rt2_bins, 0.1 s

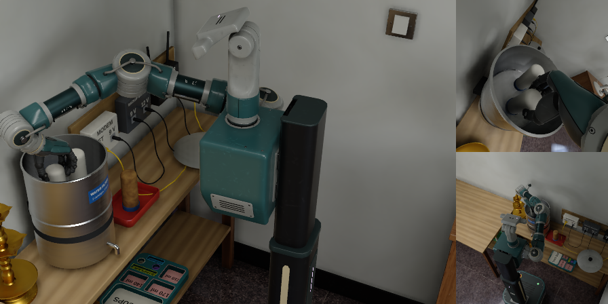R 538 84 282, -1 -1 -100, -21 -98 1, 42, tips 14 19 124, 21 76 125, 3 76 126, -12 69 122, -28 71 110. Base. Camera -392 1258 1331, 29 -77 -56, -93 -36 1

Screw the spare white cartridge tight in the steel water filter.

0 128 128 128 128 129 132 146 127 123 129 128 131 128 128 130 128 128 128 128 128 128 128 128 128 128
